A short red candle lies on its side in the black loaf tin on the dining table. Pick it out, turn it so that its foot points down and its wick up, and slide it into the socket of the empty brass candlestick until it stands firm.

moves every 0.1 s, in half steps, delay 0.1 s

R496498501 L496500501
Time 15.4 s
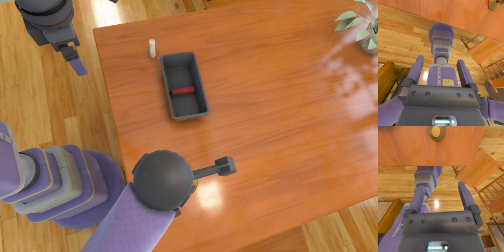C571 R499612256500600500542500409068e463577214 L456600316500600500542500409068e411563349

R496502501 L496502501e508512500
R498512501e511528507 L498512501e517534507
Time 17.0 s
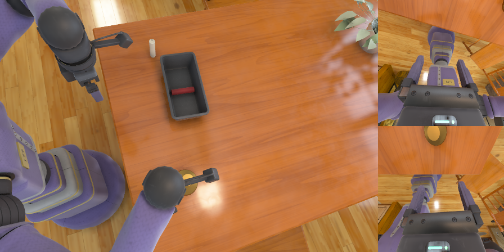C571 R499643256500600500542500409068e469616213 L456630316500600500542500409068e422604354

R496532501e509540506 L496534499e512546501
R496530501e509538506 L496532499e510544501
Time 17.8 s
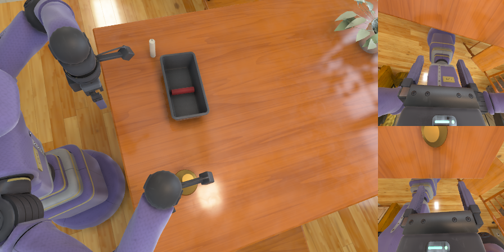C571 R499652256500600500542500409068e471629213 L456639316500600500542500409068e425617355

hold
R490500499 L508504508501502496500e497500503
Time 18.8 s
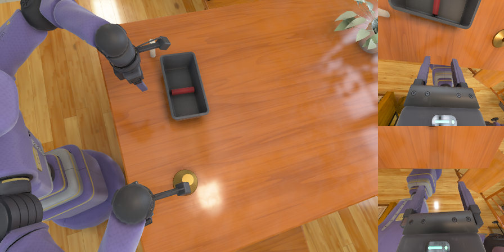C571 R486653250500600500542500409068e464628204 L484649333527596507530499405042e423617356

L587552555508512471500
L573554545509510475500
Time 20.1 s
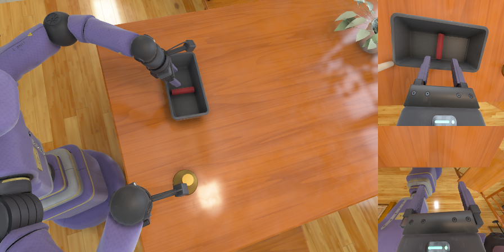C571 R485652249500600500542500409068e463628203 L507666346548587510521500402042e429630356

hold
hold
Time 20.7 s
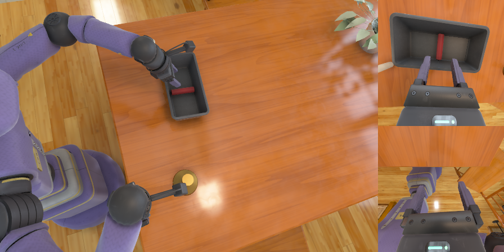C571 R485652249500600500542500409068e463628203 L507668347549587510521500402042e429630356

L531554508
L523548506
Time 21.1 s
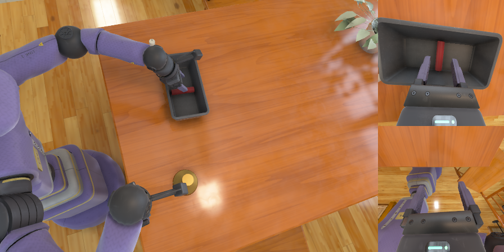C571 R485652249500600500542500409068e463628203 L514678348549587510520500402042e434636351

hold
hold
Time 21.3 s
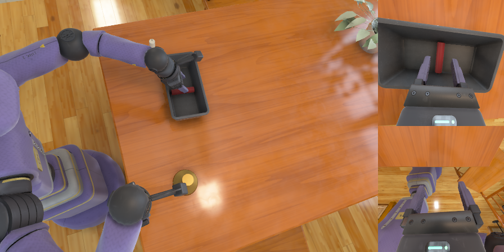C571 R485652249500600500542500409068e463628203 L514679348549587510521500402042e434637350

hold
L494514498
L494532498
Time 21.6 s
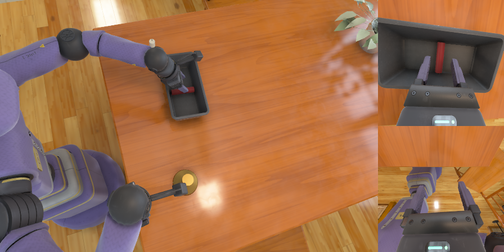C571 R485652249500600500542500409068e463628203 L514679348549587510521500402042e434637350

L494546498
L494552498
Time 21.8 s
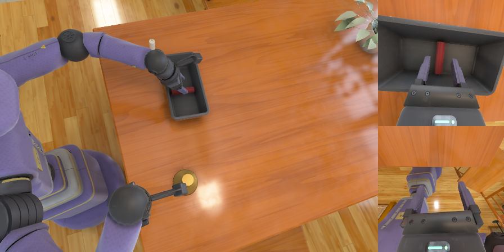C571 R485652249500600500542500409068e463628203 L514683348549587510521500402042e434639350

L494540498
L494524500
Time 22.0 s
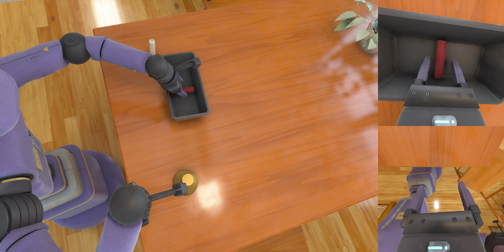C571 R485652250500600500542500409068e463628203 L514689348549587510521500402042e434642350

L494510500
hold
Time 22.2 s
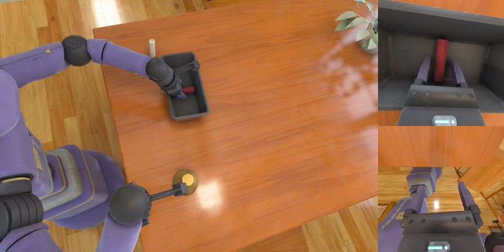C571 R485652250500600500542500409068e463628203 L514692348549586510521500402042e435644350

hold
L494498498500500500460
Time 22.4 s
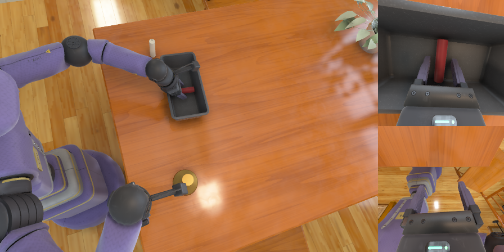C571 R485652249500600500542500409068e463628203 L514692348549587510521500402042e434644350

L494498498500500500460
L496498499500500500460
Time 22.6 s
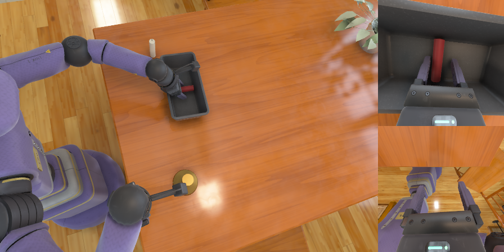C571 R485652250500600500542500409068e463628203 L514692348549587510521500402042e435644350

L496498501500500500466
hold
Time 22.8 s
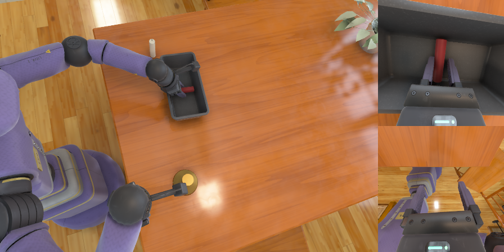C571 R485652250500600500542500409068e463628203 L514692348549587510521500402019e435644349

L494498500
hold
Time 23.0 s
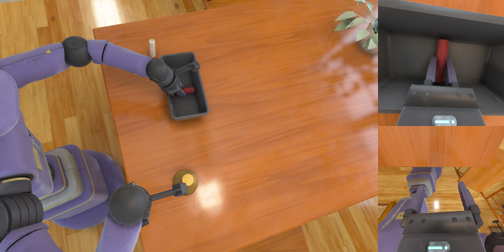C571 R485652249500600500542500409068e463628203 L514692348549587510521500402018e435644349

hold
L496488499
L496474499
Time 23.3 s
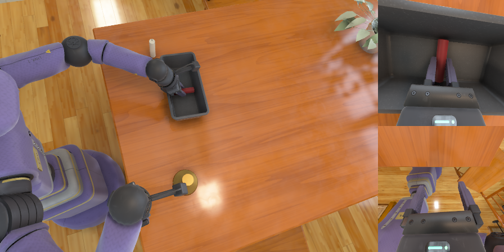C571 R485652250500600500542500409068e463628203 L514692348549587510521500402018e435644349

L494456498
L494440498
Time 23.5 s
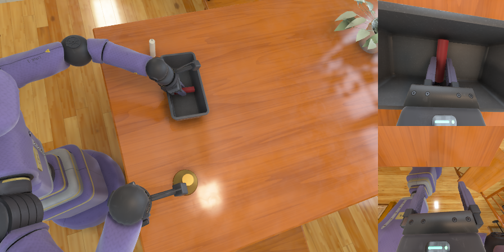C571 R485652250500600500542500409068e463628203 L514690348549587510521500402018e435642350

L494428490496496499500
L495424480492492500500
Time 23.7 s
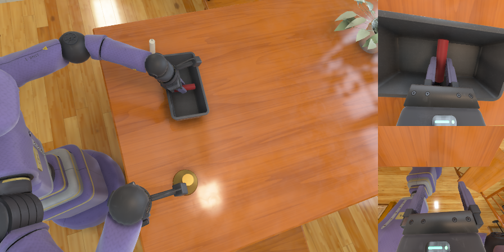C571 R485652250500600500542500409068e463628203 L514683348549587510521500402018e434639350

L496432468484486504500
L495446457476478506500
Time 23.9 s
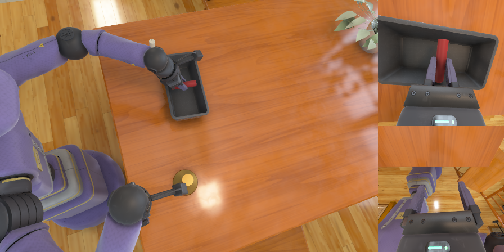C571 R485652250500600500542500409068e463628203 L514675346549587509524497403018e435635350

L495462451469470506500
L494472446463466506500
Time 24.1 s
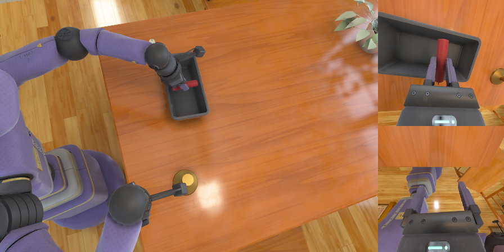C571 R485652249500600500542500409068e463628203 L514669341546589505532489406018e436632347

L494478445461464506500
L494480445461464508500
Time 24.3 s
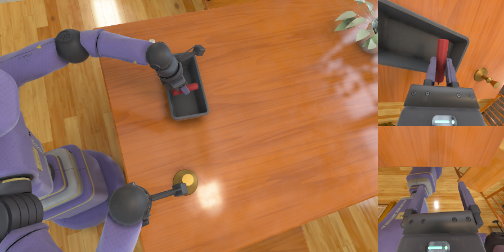C571 R485652249500600500542500409068e463628203 L514666335543590499544478413018e438631344

L494482446461464508500
L494484445461464508500
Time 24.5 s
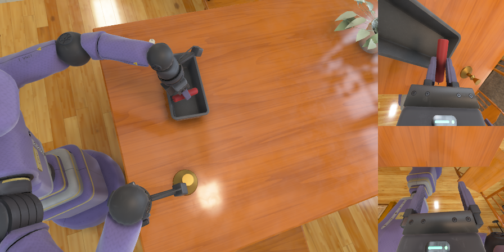C571 R485652250500600500542500409068e463628203 L514664329541591491556467424018e439630341

L496484445461464506500
L496486445461464506500
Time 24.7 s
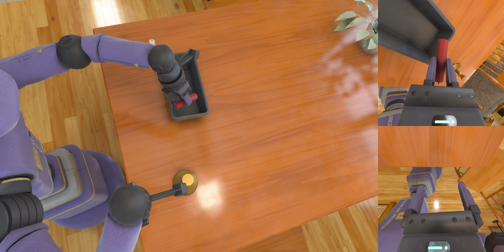C571 R485652249500600500542500409068e463628203 L514662323540590483567459438018e440630339

L495486443461464508500
L495486443461462508500
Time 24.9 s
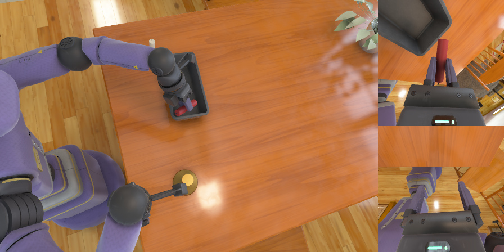C571 R485652249500600500542500409068e463628203 L514660317540588476576453455018e440630338

L497488443461462508500
L496488445459464507500
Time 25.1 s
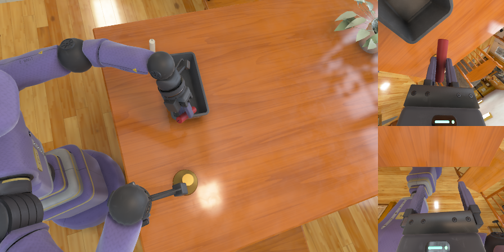C571 R485652249500600500542500409068e463628203 L515659310542585469583450474018e440630337

L496488445459464505500
L496490445461464506500
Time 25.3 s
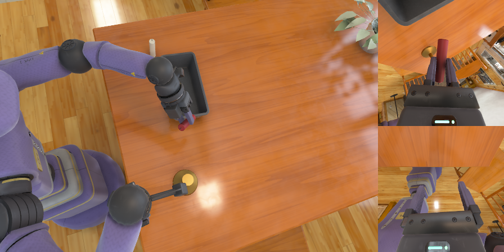C571 R485652249500600500542500409068e463628203 L515658304544581462587450493018e441631337

L498490446461464508500
L498492446461462508500
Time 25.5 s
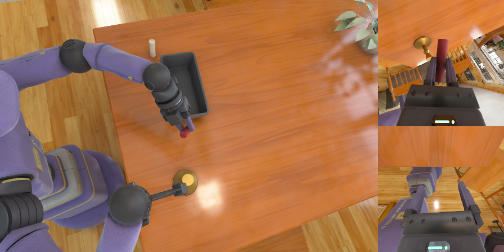C571 R485652250500600500542500409068e463628203 L515657298548576456587453513018e440633338

L498492446461462508500
L498492446461464508500
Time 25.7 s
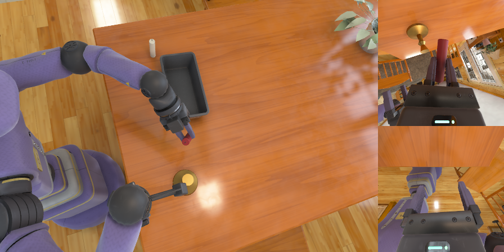C571 R485652249500600500542500409068e463628203 L515656291552571453586459532018e441634338

L498494446459464507500e505504489
L500498446459464507500
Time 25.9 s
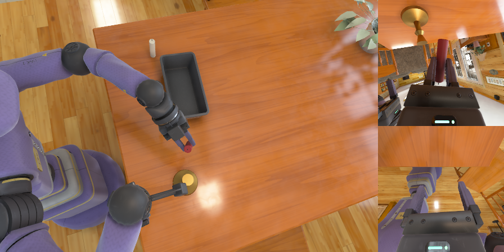C571 R485652249500600500542500409068e463628203 L516655285556566450581468549018e441635337

L498502446462464508500
L498508446465466507500
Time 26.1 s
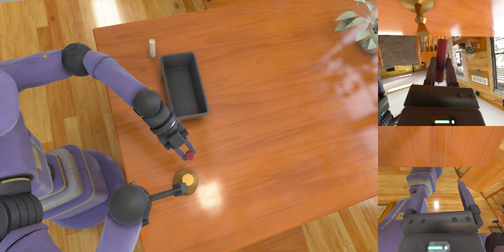C571 R485652249500600500542500409068e463628203 L516655279562559448574479564018e441634336

L499510450472472505500
L498514460478480504500
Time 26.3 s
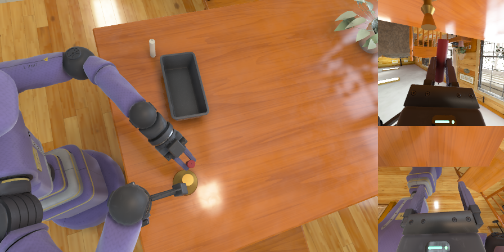C571 R485652249500600500542500409068e463628203 L517656273567554449566490575018e442635334

L495516472487488503500
L495512482494494500500
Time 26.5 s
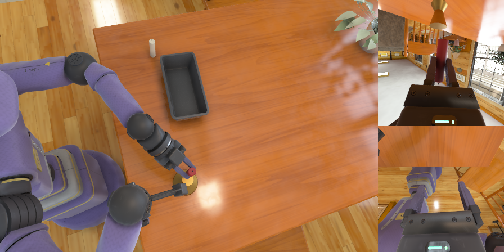C571 R485652249500600500542500409068e463628203 L517658268570551450560497580018e443636331

hold
L494500498
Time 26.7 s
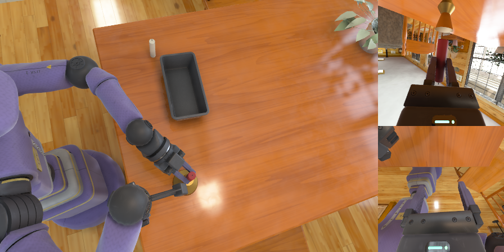C571 R485652249500600500542500409068e463628203 L517660266571550450558500582018e443638330

hold
hold
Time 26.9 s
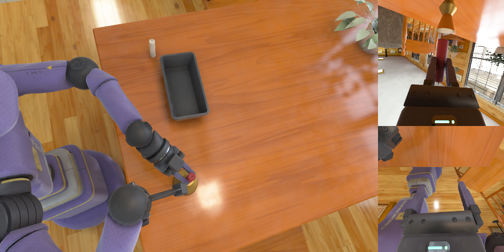C571 R485652250500600500542500409068e463628203 L517660266571550451557500582018e443638329

L495506503
L495512505
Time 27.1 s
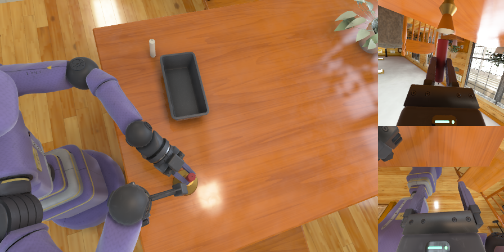C571 R485652249500600500542500409068e463628203 L517660266571550450557500582018e443638329

L495512505
L495510503
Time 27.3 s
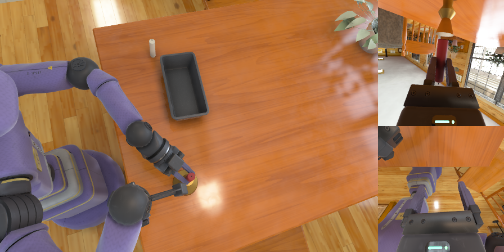C571 R485652249500600500542500409068e463628203 L517662266571550450557500582018e443639330

L496510501
L496510501
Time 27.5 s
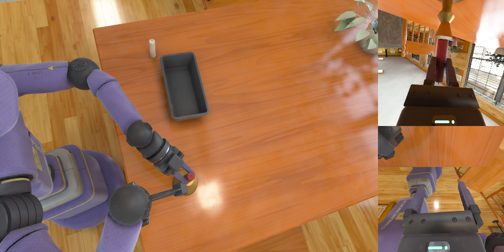C571 R485652249500600500542500409068e463628203 L517663266571550450557500582018e443640330

L494510500
L496514501
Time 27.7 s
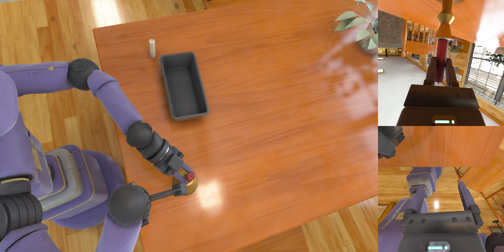C571 R485652249500600500542500409068e463628203 L517663266571549450557500582018e443640330

L496518501
R500500500 L498520501
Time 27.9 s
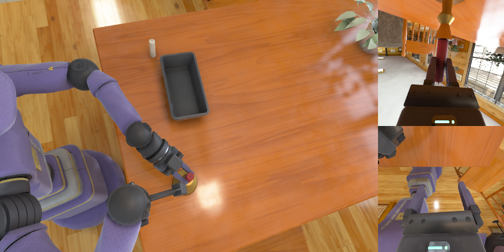C571 R485652249500600500542500409068e463628203 L517663266571549450557500582018e443641330

hold
L498520501
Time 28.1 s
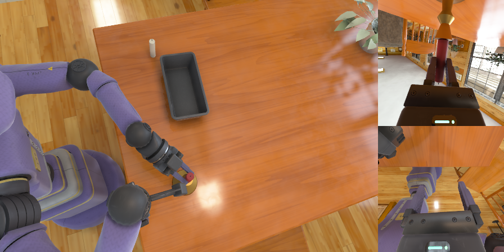C571 R485652249500600500542500409068e463628203 L517663266572548450558500582018e443641330

hold
hold
L498514501
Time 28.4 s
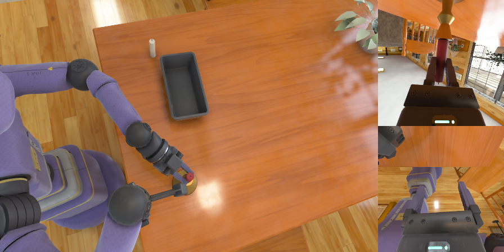C571 R485652249500600500542500409068e464628203 L517663266572548450558500582018e443641330

L498506501
L498502501
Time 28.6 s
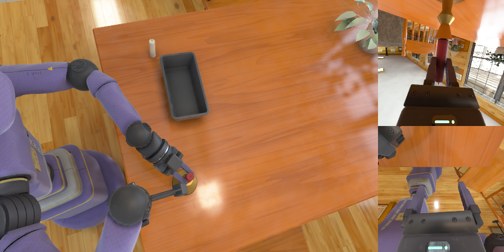C571 R485652249500600500542500409068e464628203 L517663266572548450558500582018e443641330

L496498501
L494496500
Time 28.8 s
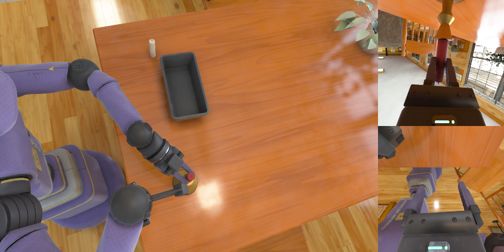C571 R485652249500600500542500409068e464628203 L517663266571549450558500582018e443641330

hold
hold
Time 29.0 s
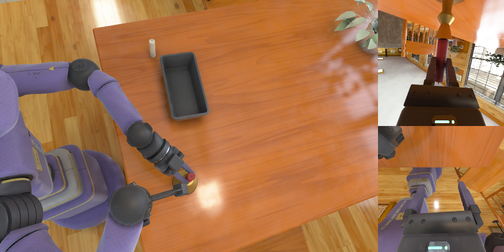C571 R485652249500600500542500409068e463628203 L517663266571550450557500582018e443640330

hold
hold
hold
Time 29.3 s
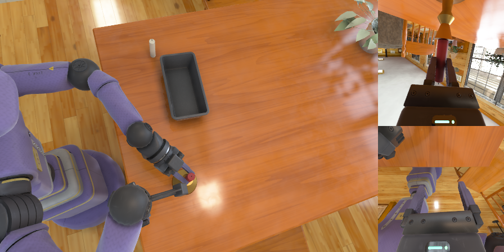C571 R485652249500600500542500409068e463628203 L517663266571550451557500582018e443640330

L496500501
L496502501500500500528
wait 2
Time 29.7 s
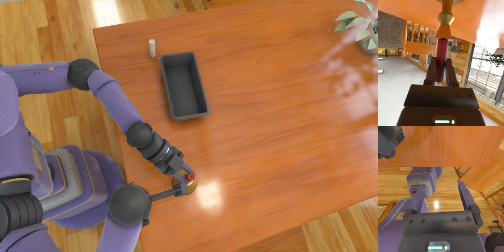C571 R485652249500600500542500409068e463628203 L517663266571550450557500582018e443640330

hold
hold
